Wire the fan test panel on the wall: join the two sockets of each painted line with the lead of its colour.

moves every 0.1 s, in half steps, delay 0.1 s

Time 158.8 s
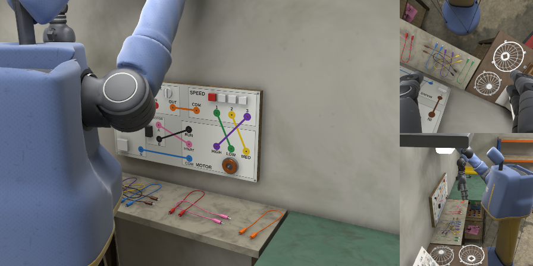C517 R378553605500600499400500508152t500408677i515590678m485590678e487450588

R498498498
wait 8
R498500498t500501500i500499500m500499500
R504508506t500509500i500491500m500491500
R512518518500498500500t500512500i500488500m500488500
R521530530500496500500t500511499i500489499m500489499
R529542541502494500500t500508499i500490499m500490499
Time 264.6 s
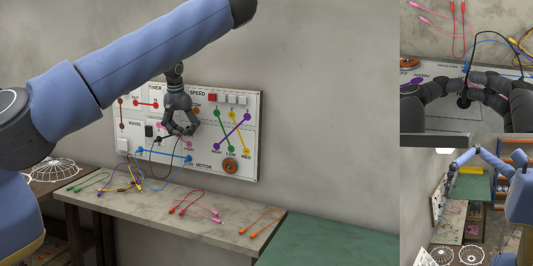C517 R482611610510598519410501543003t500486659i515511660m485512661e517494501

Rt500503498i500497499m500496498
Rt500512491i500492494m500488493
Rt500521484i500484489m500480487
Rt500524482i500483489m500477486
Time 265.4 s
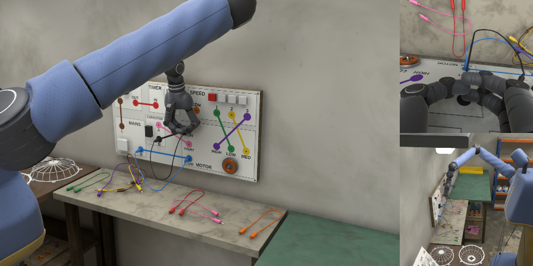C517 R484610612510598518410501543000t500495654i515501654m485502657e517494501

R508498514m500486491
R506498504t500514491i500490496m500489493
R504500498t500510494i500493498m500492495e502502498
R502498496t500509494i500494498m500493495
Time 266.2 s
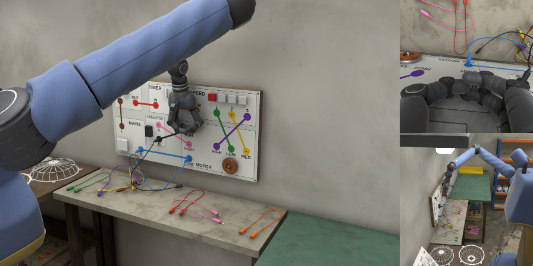C517 R486611614510598519410501543000t500494656i515503657m485504659e516494502

Rt500500499i500502501m500500499
Rt500498500i500503502m500501500
Rt500496501i500505502m500503500
R498496498
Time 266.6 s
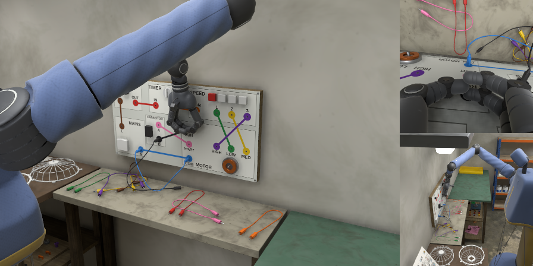C517 R486611614510598519410501543000t500492656i515504657m485505659e516494502

Rt500498501i500503502
Rt500504498i500497499m500497498
Rt500513492i500489494m500489494
Rt500520485i500483489m500483489
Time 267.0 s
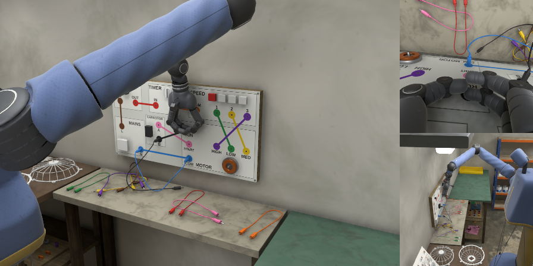C517 R486611614510598519410501543000t500492656i515506658m485506658e517494502

Rt500517488i500485491m500485491
Rt500512492i500490494m500489494
Rt500509493i500492495m500492495
Rt500502497i500499498m500499498
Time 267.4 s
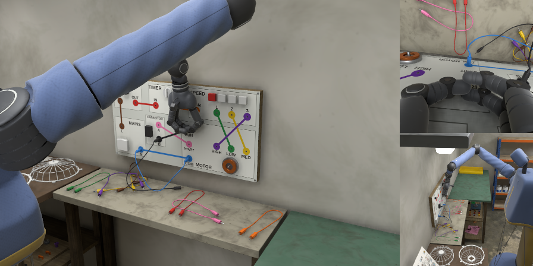C517 R486611614510598519410501543000t500495655i515503657m485503657e517494502

R498496498t500489502i500511502m500511502
Rt500480504i500519503m500519503
Rt500481505i500519504m500518504
Rt500489502i500511502m500511502
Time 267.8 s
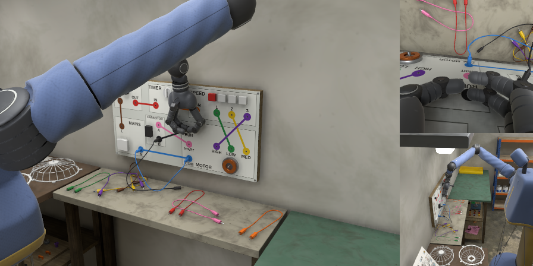C517 R487611614510598519410501543012t500481657i515516659m485516659e517494502

R496494496t500497501
R490484486t500501500i500500501m500501500
R483474474i500499500m500499500
R471472453
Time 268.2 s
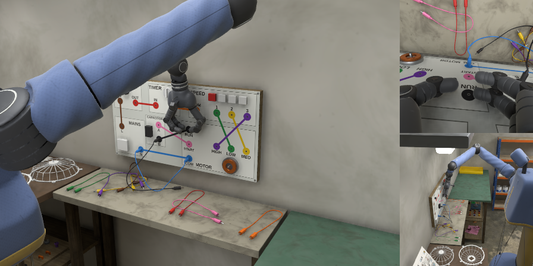C517 R486609612510598519410501543024t500476659i515523661m485523660e517493501

R459480439t500501500e511486466
R453498441500506500500i500499500e510494474
R449520451502512502500m500499500e508508492
R445542467502520502500t500501500i500498500
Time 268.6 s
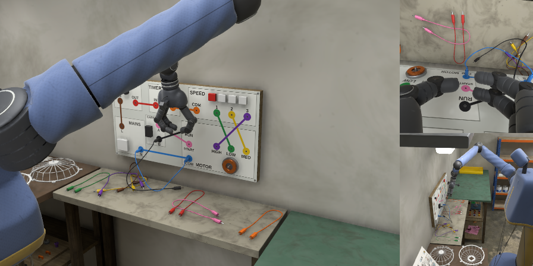C517 R477607600511598519411501546022t500477659i515522660m485522660e519490494

R436558477504526502500i500499500
R424576477506532502500
R414586474508538502500e485542564
R410592474508540502500e472546579
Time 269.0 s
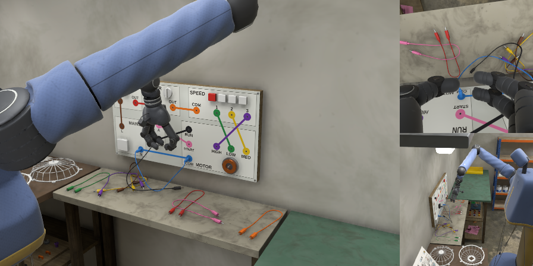C517 R463622594514597520423497564021t500478659i515521660m485521660e518496501

R412596480508538502500e464554589
R426604501506530502500e464568591
R444608519504522502500e464580585
R465600531502512500500e473576567
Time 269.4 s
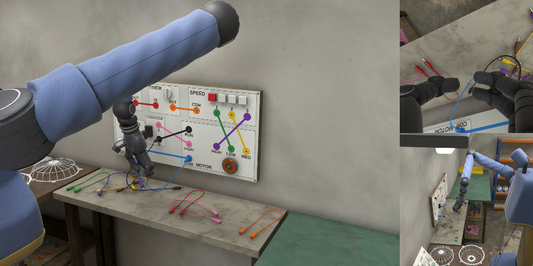C517 R446644592518596521443493582021t500478659i515521660m485521660e509507521

R483580536502504500500e481568548
R489556530e489550530
R494538522
R494520524
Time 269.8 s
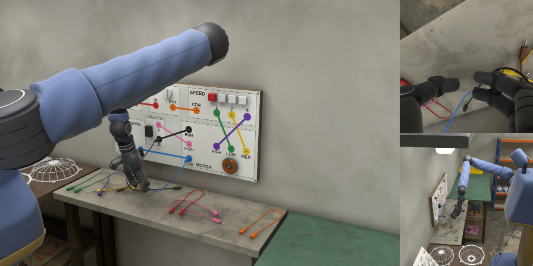C517 R442661599519596520446493584021t500478659i515521660m485521660e503520534

R493510530
R491508534
R489508536
R489512534
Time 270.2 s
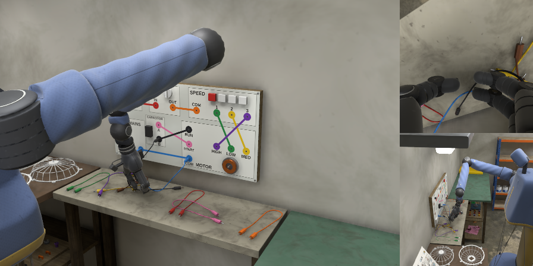C517 R441665606519596521446493584021t500478659i515521660m485521660e501525538

R493516530
R496522522e490518514
R494524512
R496514504
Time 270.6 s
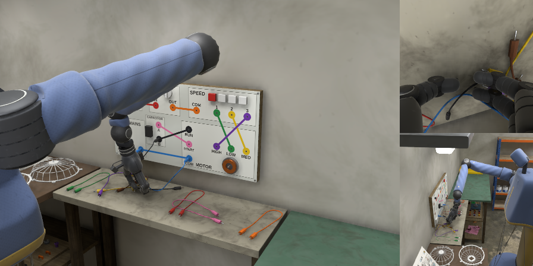C517 R440669612519596521446493584021t500478659i515521660m485521660e497528541

hold
hold
hold
R502490488496508508500
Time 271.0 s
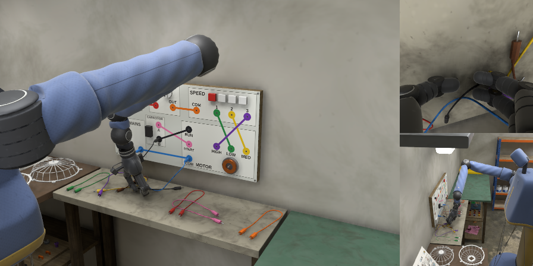C517 R440671612519596521446492584021t500478659i515521660m485521660e497529542

R506484474490518518500
R511480470488522524500
R510482474488524526500
R508484486490526526500
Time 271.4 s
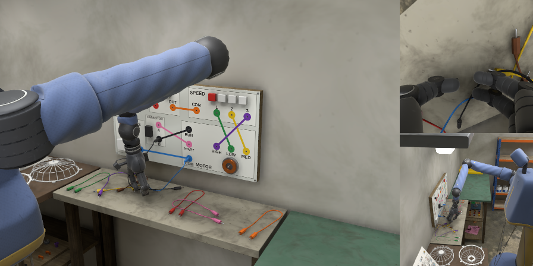C517 R442668607508599512458492591021t500478659i515521660m485521660e504530536

R508488496490526526500e543522459
R506490502491526528500e541526459
R506490504493526528500
R508488504495526528500
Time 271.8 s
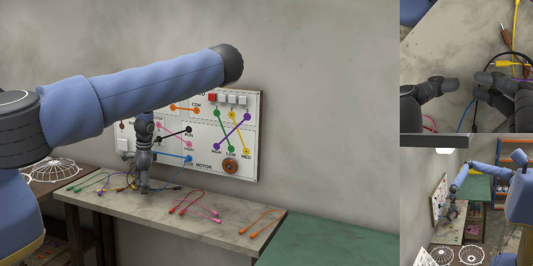C517 R443665607487599505482492598021t500478659i515521660m485521660e516536524

R508490502497526528500
R506492502499524528500
R504492502500522524500
R500494502500514514500
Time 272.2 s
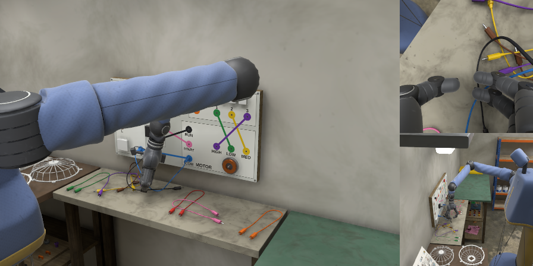C517 R445664607470595507500492600021t500478659i515521660m485521660e523542516

R498496500
hold
hold
R492504510494504508500
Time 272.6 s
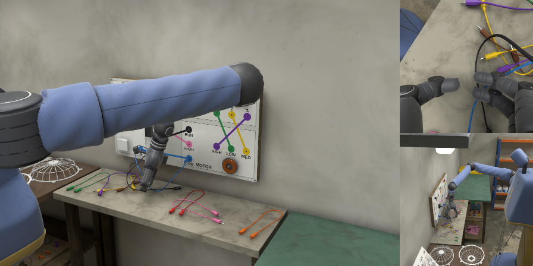C517 R444663608467594508504493600021t500478659i515521660m485521660e525545512

R486510522488510514500e486522524
R482518526488510514500
R480522522490510512500
R482526512494506508500
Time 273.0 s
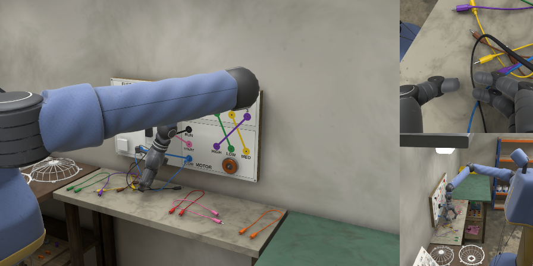C517 R442667612459591503511501599021t500478659i515521660m485521660e523549516

R484522506
R488514500
hold
hold
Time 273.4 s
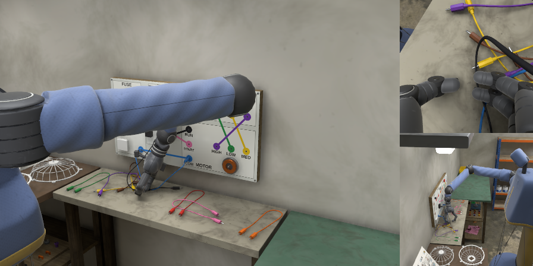C517 R439671613457590502512503599021t500478659i515521660m485521660e521554519

hold
hold
R498498500
hold
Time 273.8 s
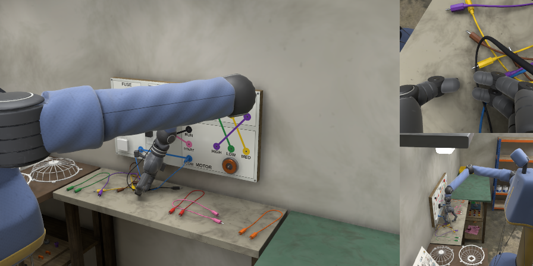C517 R439671613457590502512503599021t500478659i515521660m485521660e521554519

R498498500
Rm500499499
R498498500
hold
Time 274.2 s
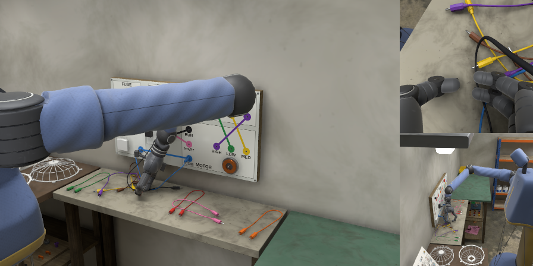C517 R439671613457590502512503599020t500478659i515521660m485521660e521554519

R498498500
hold
R496494492
R496484478m500500501
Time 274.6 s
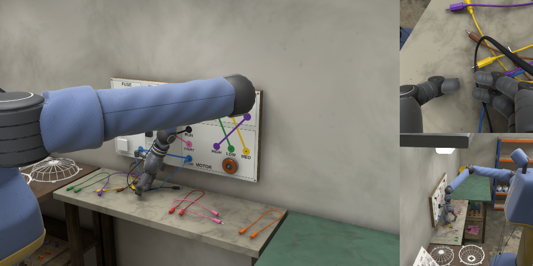C517 R439671613457590502512503599020t500478659i515521660m485520659e521554519

R495472460500498498500e516482476
R491462444500494494500e512464476
R487454438500478480500e496442502
R485450444505456458500e461408545
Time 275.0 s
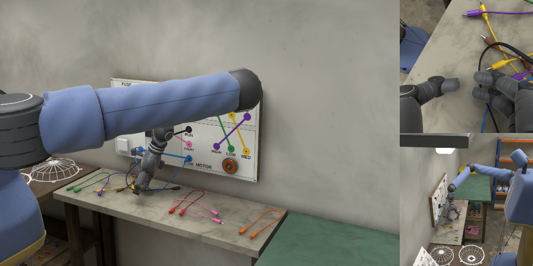C517 R438663602463593500505501600020t500478659i515521660m485520660e524546515

R481454454509442444500e437390571
R481458460515438440500e427396571
R483462464523438442500e425404561
R485468472529440445500e425418557
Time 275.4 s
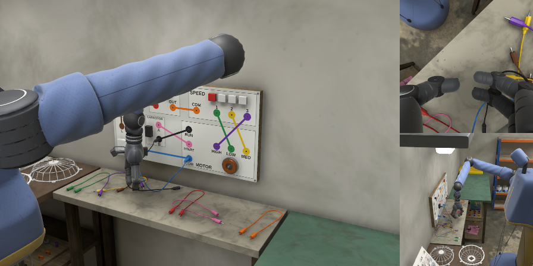C517 R436656593499600504466496594020t500478659i515521660m485520660e514528525

R480476488535442449500e425442557
R472484509541442453500
R468492525545446461500e429478555
R469498531547450469500e445498545
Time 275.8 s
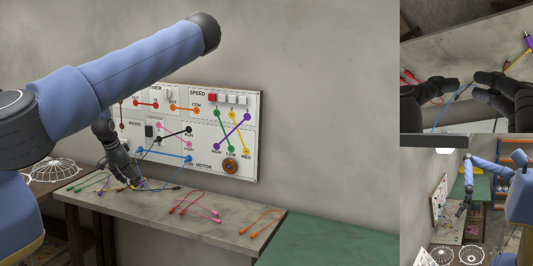C517 R432652594526587543424491564020t500478659i515521660m485520660e494513539

R473498529544456475500e477522528
R478498520536468485500e508536508
R484500514530476493500e516528496
R486500514526478494500e532528483
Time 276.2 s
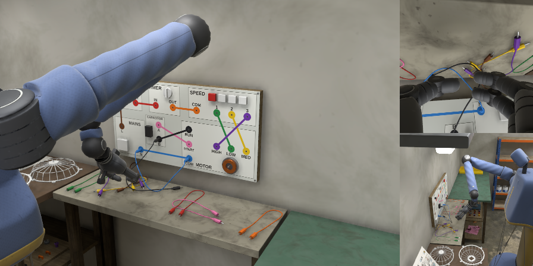C517 R428651600522570568410488541020t500478659i515521660m485520660e491516543

R486500514524480494500e559540463
R488502510520484494500e563536455
R490502506514488498500
R490500504510492500500
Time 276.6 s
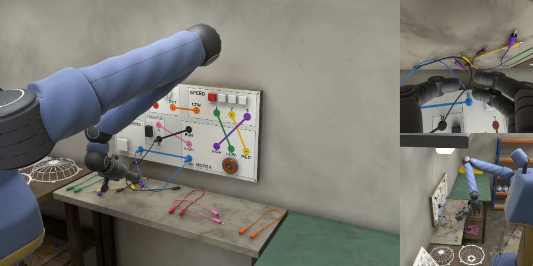C517 R426652603514556581405485526020t500478659i515521660m485520660e501522537

R492494504508494500500e518486476
R486498504508492500500e514490482
R484502504508492500500e510496490
R494496506508492500500e504498494
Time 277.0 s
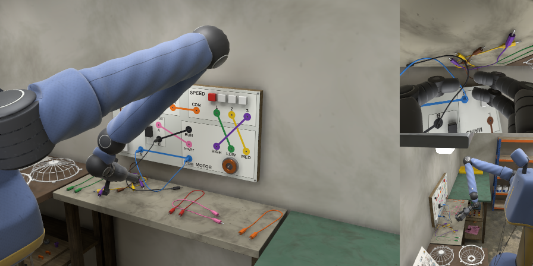C517 R424652604510552585403485521020t500478659i515521660m485520660e504523534

R500490508508494500500e498492500
R500490506e490488506
Re492490506
hold
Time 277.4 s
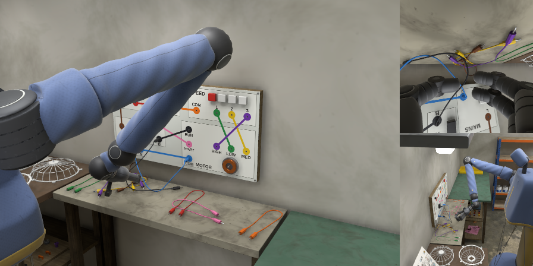C517 R425651604508548587403484518020t500478659i515521660m485520660e506524533

hold
hold
R498508512e516530490
R498520524e530556485
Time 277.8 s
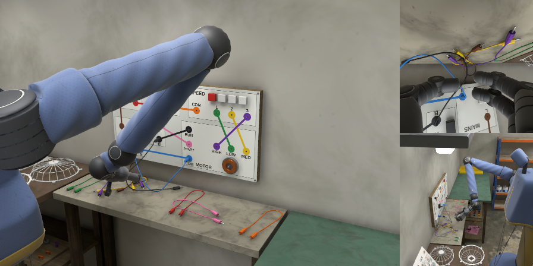C517 R425651605507548587403484517020t500478659i515521660m485520660e505523533

R499526532e532566483
R499524536e528568481
R499520536e526566479
R499516530e524558478
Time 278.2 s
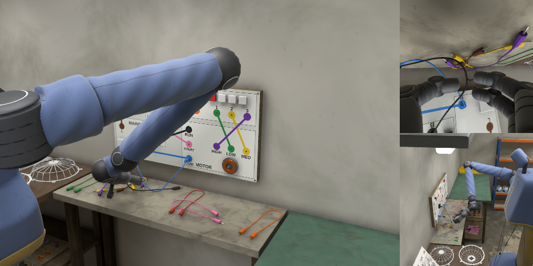C517 R425657612508548587403484518020t500478659i515521660m485520660e512537530

R498508516e514534486
Re506510494
hold
hold
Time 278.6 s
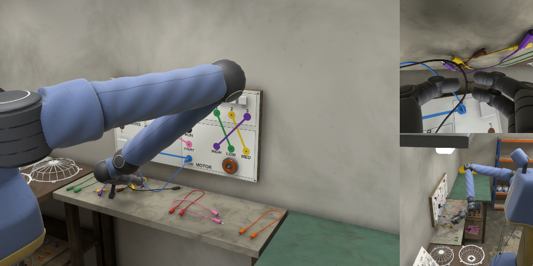C517 R425659616507548587403484517020t500478659i515521660m485520660e515545527

R498498500t500504500i500496500m500495500
Rt500505500i500495500
Ri500495500m500495500
Rt500504500i500495500m500494500
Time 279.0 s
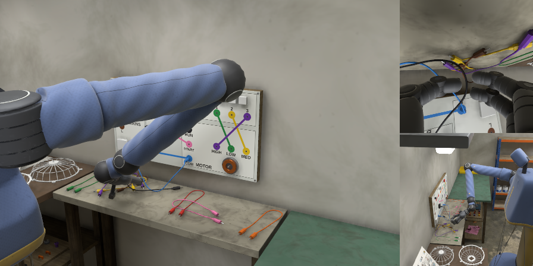C517 R425659616507548587403483517012t500482659i515517660m485516660e515545527

Rt500503500i500495500m500495500
Rt500503500i500495500m500494500
Rt500504500i500495500m500494500
Rt500504500i500495500m500494500
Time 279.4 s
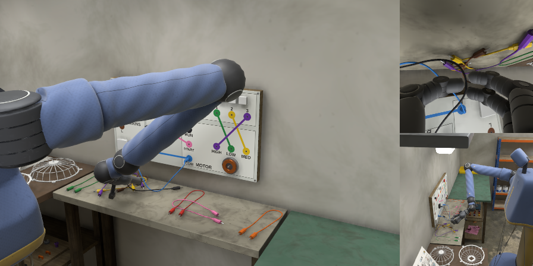C517 R425659616507548587403483517003t500485659i515511660m485510661e515545527

R498494498t500504500i500495500m500494500
R496482490498500498500t500504500i500495500e525518470
R496468482496500498500t500505500i500495500e547538443
R497452472496500498500t500505500m500498499
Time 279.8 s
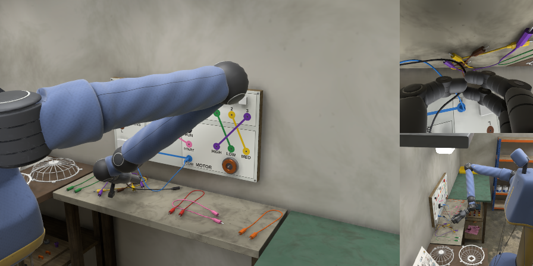C517 R425655614508549587403485518000t500490659i515505661m485505661e520549521

R497442468494500498500t500505499e525490462
R497442470492500498500t500502498i500498498m500497498e502450494
R498442474492502498500t500504496i500495497m500494497e482424516
R502442476490502496500t500506495i500494496m500493496e470408525
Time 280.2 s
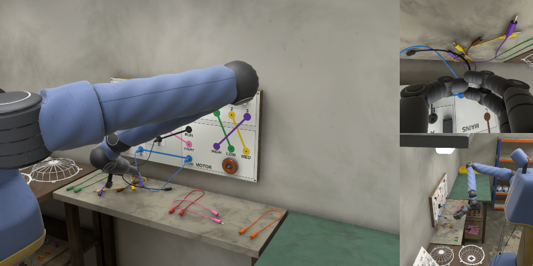C517 R425645607508553585403486518000t500491660i515504661m485505661e522545517

R510440476486502496500t500507495i500494497m500493496e474414517
R518436478482504496500e478416506
R526434479480504494500e478402496
R530432483478504492500
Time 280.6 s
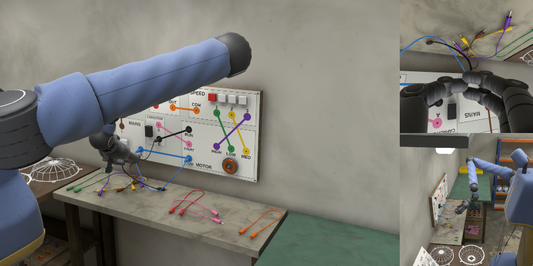C517 R429632602510561579402491519000t500491659i515503660m485505661e518527519

R532432485476506492500
R534434485476506494500
R538438485476504494500e501424450
R544442485478504494500e505436446
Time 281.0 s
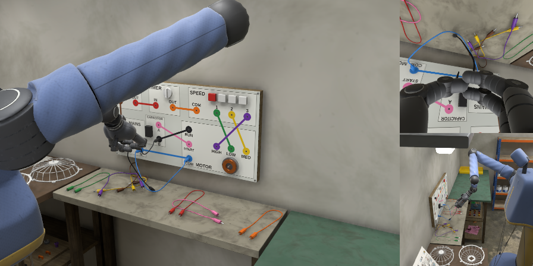C517 R437618598515572568403499523000t500491659i515503660m485505661e515506514

R548446487480506496500e509450446
R546450489482506496500
R538460493484504496500
R526472494488502498500
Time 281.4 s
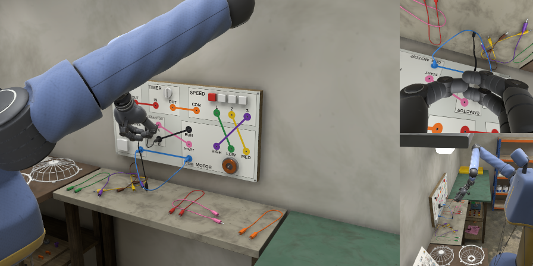C517 R449607595520581556403506525000t500491659i515503660m485505661e516492500

R510486498
R500494498
hold
hold
